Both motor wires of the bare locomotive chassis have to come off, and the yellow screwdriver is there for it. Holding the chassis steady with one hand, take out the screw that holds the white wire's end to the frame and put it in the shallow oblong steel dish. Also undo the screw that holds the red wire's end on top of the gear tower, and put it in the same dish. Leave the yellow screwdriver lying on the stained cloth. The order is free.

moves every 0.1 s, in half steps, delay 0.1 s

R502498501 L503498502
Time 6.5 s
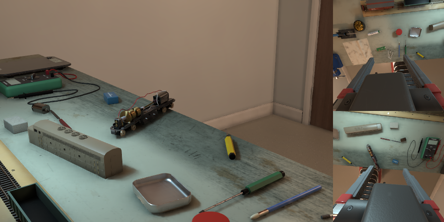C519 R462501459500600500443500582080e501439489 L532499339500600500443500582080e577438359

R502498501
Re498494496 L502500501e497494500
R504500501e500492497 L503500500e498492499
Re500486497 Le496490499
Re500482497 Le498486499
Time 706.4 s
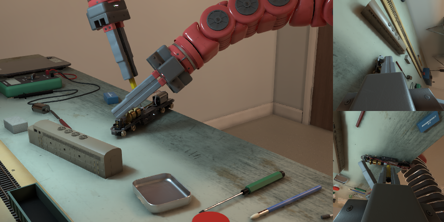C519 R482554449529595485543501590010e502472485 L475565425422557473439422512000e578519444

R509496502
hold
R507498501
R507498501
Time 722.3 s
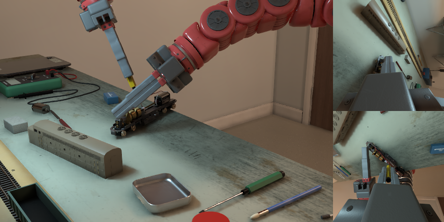C519 R481553448536592482505517598010e490456476 L475565425422557473439422512000e578519444

hold
hold
R503498500
R503498500500502500500
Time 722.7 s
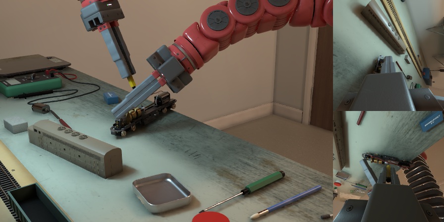C519 R481553448535592483542501591010e490454474 L475565425422557473439422512000e578519444

hold
R504498498500500503500
R504498498502500504500
R507496495504500508500
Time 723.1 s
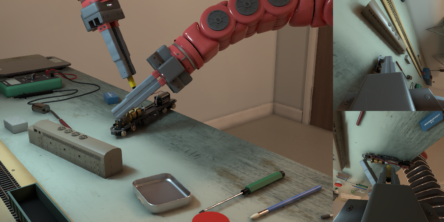C519 R481553448535592482542501591010e490454474 L475565425422557473439422512000e578519444

R507496495505500509500
R505496497505500509500
R504496498
hold
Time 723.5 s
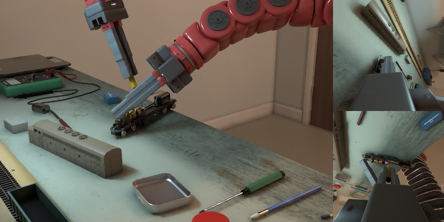C519 R482553448531594485542501591010e491450471 L475565425422557473439422512000e578519444

hold
hold
R503500500
R503504500
hold
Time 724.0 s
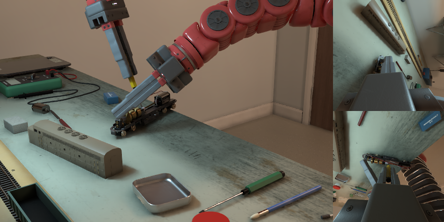C519 R482553448530594485542501591010e491450470 L475565425422557473439422512000e578519444

hold
R500500500
R499498502
R496498502
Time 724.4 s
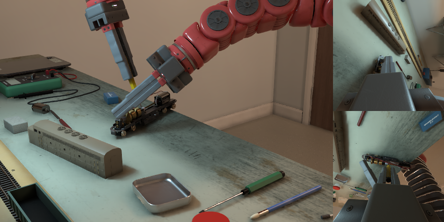C519 R482554448530594485542501591010e491451470 L475565425422557473439422512000e578519444

R495498503
R495498503
R495498503
R496496502500500503500
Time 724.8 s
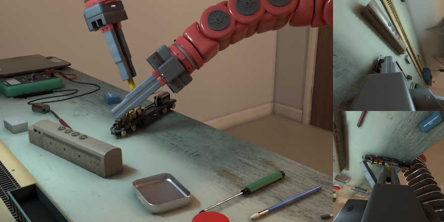C519 R481554448531594485542501591010e491452471 L475565425422557473439422512000e578519444

R499496502
R503496500
R506498499
hold
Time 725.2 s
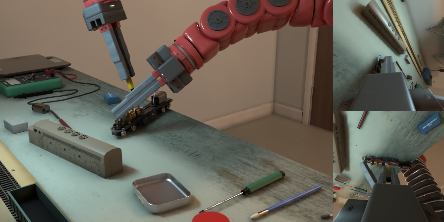C519 R480554448530594485542501591010e491451471 L475565425422557473439422512000e578519444

hold
R507498498
hold
R506496499
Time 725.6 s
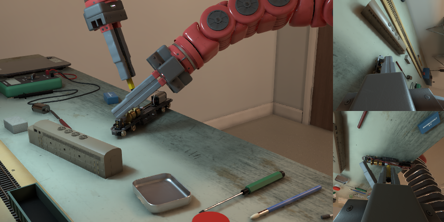C519 R481554448529594485542501591010e491451471 L475565425422557473439422512000e578519444

hold
R505498504
R505498504
R505498504
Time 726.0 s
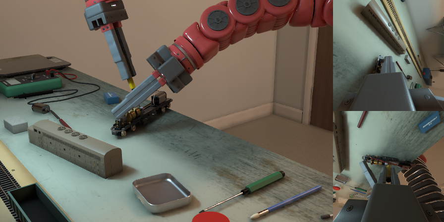C519 R481554448529594485542501591010e491450471 L475565425422557473439422512000e578519444

R505498504
R506498502
R508498503
hold
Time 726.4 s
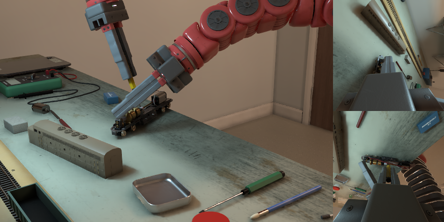C519 R481554449529594485542501591010e491450471 L475565425422557473439422512000e578519444

R509496502
hold
R506496499
R506496499
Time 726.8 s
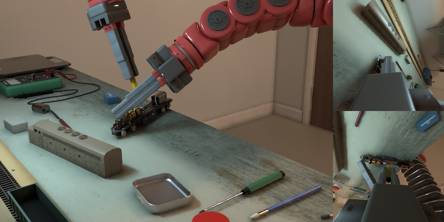C519 R482554449530594485542501591010e491450471 L475565425422557473439422512000e578519444

hold
R504494498
R501492498
R500490497
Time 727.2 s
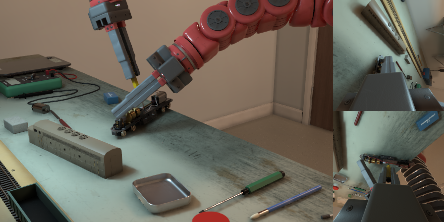C519 R483554449530594485542501591010e491449471 L475565425422557473439422512000e578519444

R497490498
R497492498
hold
R501496498
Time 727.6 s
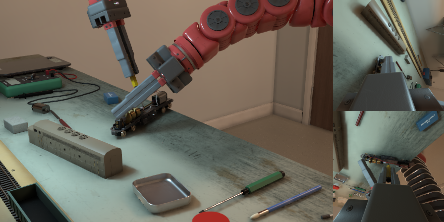C519 R482553449529594485542501591010e491449471 L475565425422557473439422512000e578519444

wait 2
R502498497
R501498496497494500500
R502498494488460506500
R502498497476422511500
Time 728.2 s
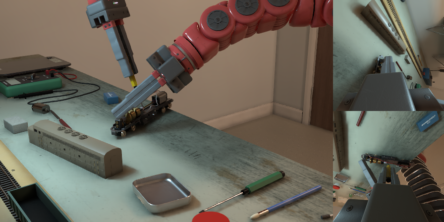C519 R482553449530594485542501591010e491449471 L475565425422557473439422512000e578519444

R504498501466394517500
R504498501464388517500
R506500502473416515500
R506500499e507516511
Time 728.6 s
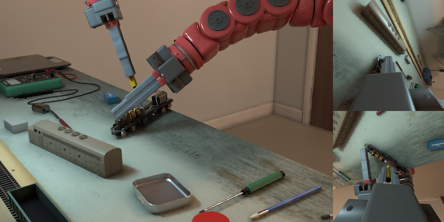C519 R482553448530594485494517598010e492449472 L475565425422557473439422512000e578519444

R507500498e504514508 Le497498498
R506500499497494500500e502516507
R503498500
hold
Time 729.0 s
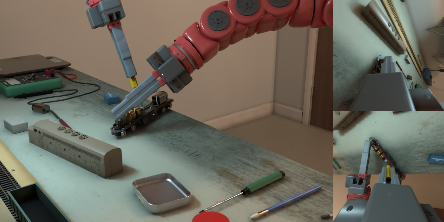C519 R482553448529594485473523593010e492450473 L475565425422557473439422512000e578519444

R501498498
hold
hold
hold
R501496498
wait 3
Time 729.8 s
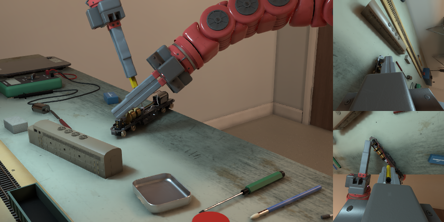C519 R482553448530594485472524593010e492451473 L475565425422557473439422512000e578519444

R503498500
R504498498
hold
R504498498
hold
hold
R506498499
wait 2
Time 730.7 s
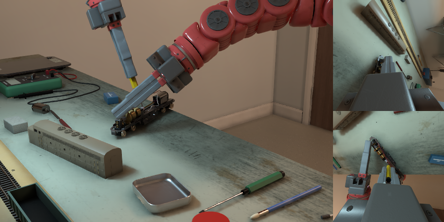C519 R482553448529594485472523593010e492450473 L475565425422557473439422512000e578519444

hold
hold
hold
R504498501
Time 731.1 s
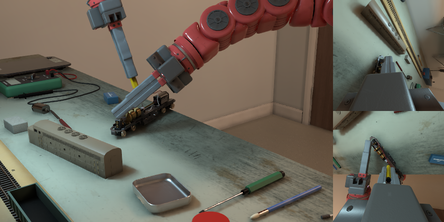C519 R483553448529594485472523593010e492450473 L475565425422557473439422512000e578519444

hold
hold
hold
R501498498499500494500
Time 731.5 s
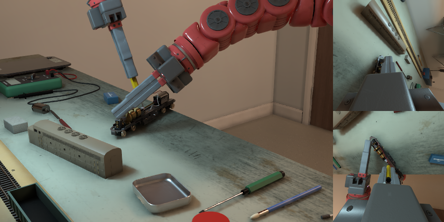C519 R483553448529594485472523593010e492450473 L475565425422557473439422512000e578519444

R498498499497500490500
R494498501494500488500
R493498505493500489500e493550535
R494500508493500492500e494544531
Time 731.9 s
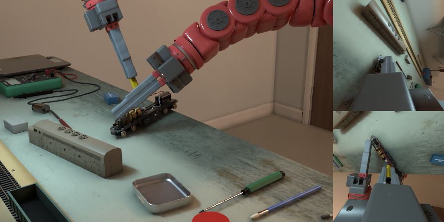C519 R482553448534592483474526593010e491454475 L475565425422557473439422512000e578519444

R501500506497500495500
hold
hold
R504498498
